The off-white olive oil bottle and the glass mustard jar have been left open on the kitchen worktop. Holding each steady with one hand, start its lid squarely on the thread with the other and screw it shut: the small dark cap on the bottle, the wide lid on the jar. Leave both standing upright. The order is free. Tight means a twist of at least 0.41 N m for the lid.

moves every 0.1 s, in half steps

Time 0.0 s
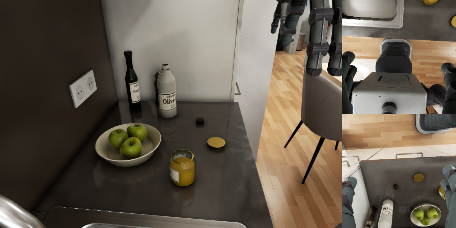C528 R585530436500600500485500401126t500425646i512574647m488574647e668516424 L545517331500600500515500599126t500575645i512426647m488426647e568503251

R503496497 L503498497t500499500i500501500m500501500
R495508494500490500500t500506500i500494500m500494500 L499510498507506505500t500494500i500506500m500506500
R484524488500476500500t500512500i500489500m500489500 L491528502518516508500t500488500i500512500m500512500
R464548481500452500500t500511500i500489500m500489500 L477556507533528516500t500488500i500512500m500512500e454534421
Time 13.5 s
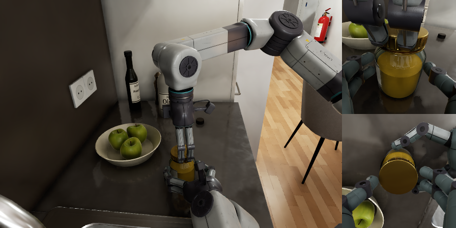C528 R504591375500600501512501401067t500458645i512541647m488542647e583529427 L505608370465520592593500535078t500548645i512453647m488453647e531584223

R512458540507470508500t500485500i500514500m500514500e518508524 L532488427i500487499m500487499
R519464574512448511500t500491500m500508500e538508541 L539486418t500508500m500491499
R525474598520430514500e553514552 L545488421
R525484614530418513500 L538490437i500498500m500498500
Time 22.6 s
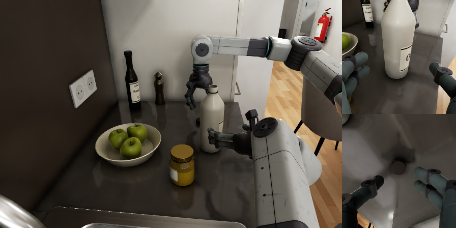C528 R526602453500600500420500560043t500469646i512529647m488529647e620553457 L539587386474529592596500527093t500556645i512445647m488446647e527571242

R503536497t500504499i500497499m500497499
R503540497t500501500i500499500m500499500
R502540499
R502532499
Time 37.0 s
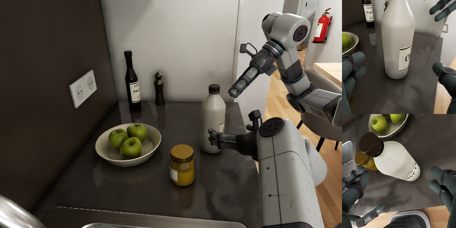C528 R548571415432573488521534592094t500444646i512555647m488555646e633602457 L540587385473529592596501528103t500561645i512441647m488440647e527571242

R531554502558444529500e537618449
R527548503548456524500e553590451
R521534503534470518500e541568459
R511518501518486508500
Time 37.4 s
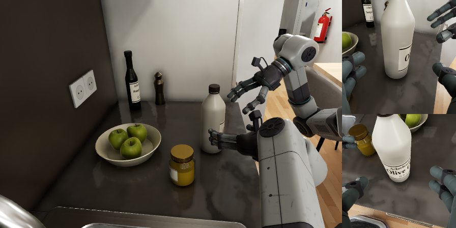C528 R553580416425565488489505599094t500444646i512555647m488555646e640622447 L540587385473529592596500528103t500561645i512441647m488440647e527571242

R505506496
L500496497
R503496497500500500500
hold
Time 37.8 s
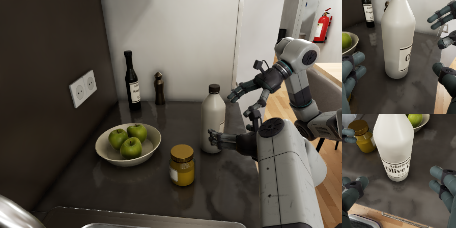C528 R554582416424564489485500599094t500444646i512555647m488555646e641624446 L540587385473529592596500528103t500561645i512441647m488440647e527571242

hold
R488504492t500503500i500497500m500497500
R473512487t500506500
R454518484t500503500i500498500
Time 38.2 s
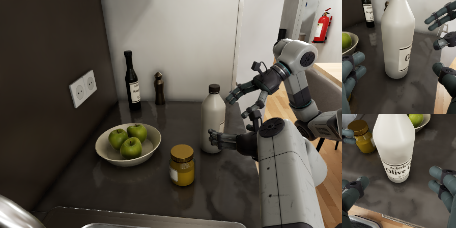C528 R551583415424564489485500599090t500446645i512553647m488553646e641624446 L540587385473529592596500528103t500561645i512441647m488440647e527571242

R442518482t500503500i500498500m500497500
R434514483t500506501i500495501m500494501
R437508483t500502500i500497500m500497500
R448502487t500502500i500495500m500495500
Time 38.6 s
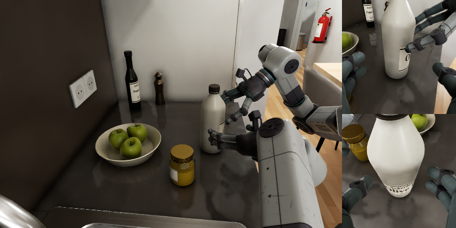C528 R538587412424564489485500599081t500451646i512549647m488549647e639617450 L540587385473529592596500529103t500561645i512441647m488440647e527571242

R461500489m500495500
R478498493t500502500i500496500m500495500
R490496495t500502500i500495500m500495500
Rt500503500i500495500m500495500
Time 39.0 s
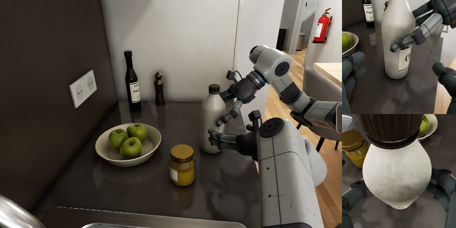C528 R532587411424564489485500599076t500452646i512545647m488544647e637612453 L540587385473529592596500528103t500561645i512441647m488440647e527571242

Rt500503500i500495500m500495500
Rt500503500i500495500m500501500
Rt500499500i500495500m500501500
R503494497t500505500m500495500
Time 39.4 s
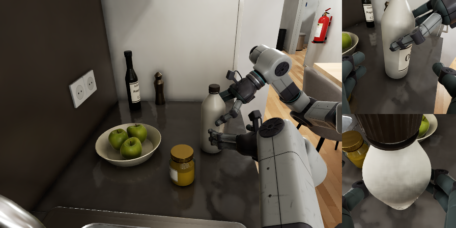C528 R532587411424564489485500599072t500454646i512541647m488543647e637612453 L540587385473529592596500528103t500561645i512441647m488440647e527571242

R502490499t500519497i500486498m500484498
R500482500t500531494i500477496m500475496
R497472505500506500500t500534492i500474495m500474495
R489466523501516502500t500535491i500472494m500472494
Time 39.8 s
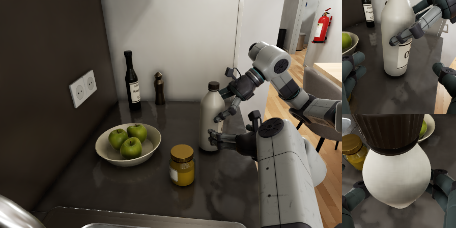C528 R531584413424564491488500599067t500456645i512540647m488541647e636609454 L540587385473529592596500528103t500561645i512441647m488440647e527571241

R478462541501528502500m500472494
R463468564498544501500
R452474579500556503500
R451484580501556502500
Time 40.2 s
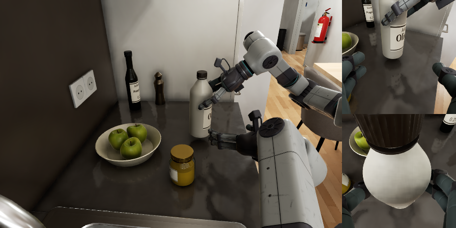C528 R523580427424564515519500598067t500457645i512540647m488541647e635595459 L540587385473529592596500528103t500561645i512441647m488440647e527571241

R454486572501552502500
R459488571500550500500
R458488574501552502500e497312484
R451490580501556502500e468312467
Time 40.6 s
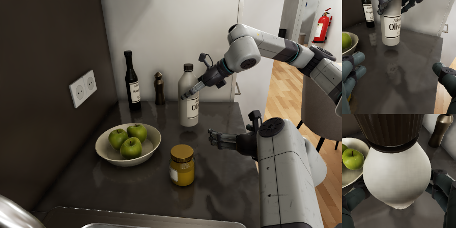C528 R514579444435564541553500585067t500457645i512540647m488541647e637563460 L540587385473529592596501528103t500561645i512441647m488440647e527571241

R444492579501558502500e434336452
R441494581501560502500e409370444
R443496577501558502500
R447498570501552502500
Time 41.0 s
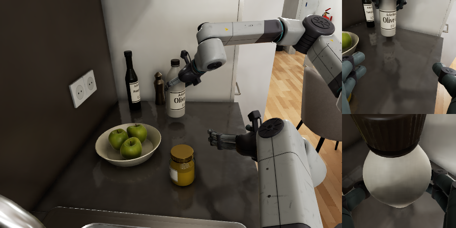C528 R502580461457563564582499557067t500457645i512540647m488541647e621535450 L539588385473529592596500529103t500561645i512441647m488440647e527571241

R458498558501546502500
R465498552501540502500
R475502538501530502500
R483508526498520501500
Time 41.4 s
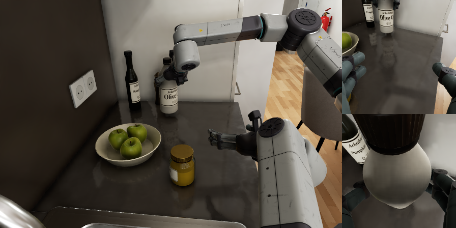C528 R495581472474563573594500534067t500457645i512540647m488541647e605529442 L540587385473529592596500528103t500561645i512441647m488440647e527571242

R492514512500512500500
R497514505
R502514499
R503512497501500502500
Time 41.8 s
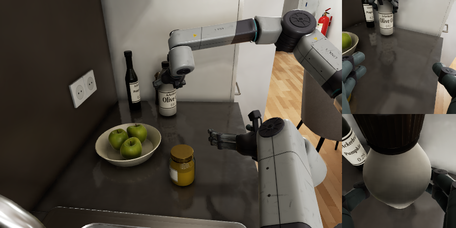C528 R494586473477563574595500530067t500457645i512540647m488541647e601530440 L540587385473529592596500528103t500561645i512441647m488440647e527571242

R505510496
R503504497
R505500496
hold
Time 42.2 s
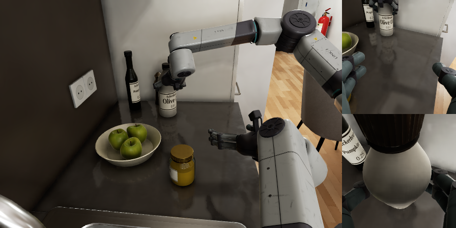C528 R494587473477563574595500530067t500457645i512540647m488541647e600531441 L540587385473529592596500528103t500561645i512441647m488440647e527571242

hold
hold
R502500499t500521497i500482498m500483498
Rt500504500i500497500m500497500
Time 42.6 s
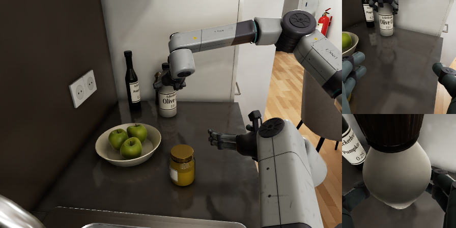C528 R494587474477563574595500530067t500456645i512540647m488541647e600531441 L540587385473529592596500528103t500561645i512441647m488440647e527571242

R503498497t500499500i500501500m500501500
Rt500499500i500501500m500501500
R505496496t500499500i500502500m500502500
R505492493t500498500i500502500m500503500
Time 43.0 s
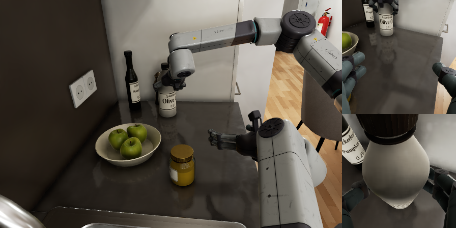C528 R494587473477563574595500530072t500453645i512542647m488543647e600531441 L540587385473529592596500528103t500561645i512441647m488440647e527571242

R510486484500502500500t500494500i500508500m500508500
R518484469501502502500t500487500i500513500m500512500
R523486445t500486500i500516500m500515500
R529490424t500491500e501488492
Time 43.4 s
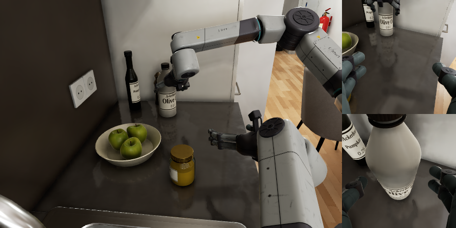C528 R497585466477562575596501529099t500441646i512556647m488556647e602529440 L540587385473529592596500528103t500561645i512441647m488440647e527571242

R534490412
R538492413
R534492430
R526492451
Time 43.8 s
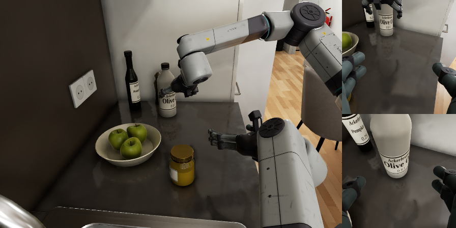C528 R504584450477562575596501529104t500439646i512560647m488560647e604525438 L540587385473529592596500528103t500561645i512441647m488440647e527571242

R516494473
hold
hold
hold
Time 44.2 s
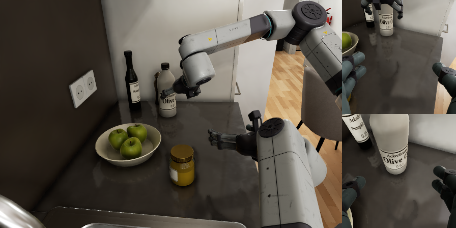C528 R505584448477563575596500529104t500439646i512560647m488560647e604524437 L540587385473529592596500528103t500561645i512441647m488440647e527571242

hold
hold
hold
hold
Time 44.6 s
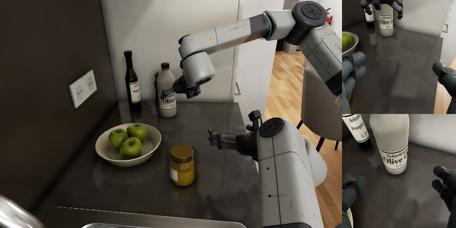C528 R505584448477563575596500529104t500439646i512560647m488560647e604524437 L540587385473529592596500528103t500561645i512441647m488440647e527571242

hold
hold
hold
hold
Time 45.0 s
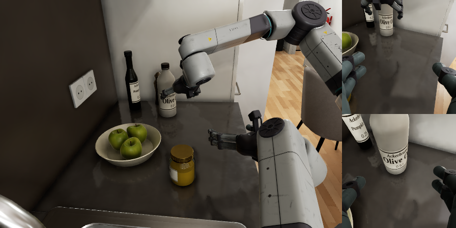C528 R505584448477563575596500529104t500439646i512560647m488560647e604524437 L540587385473529592596500528103t500561645i512441647m488440647e527571242

done
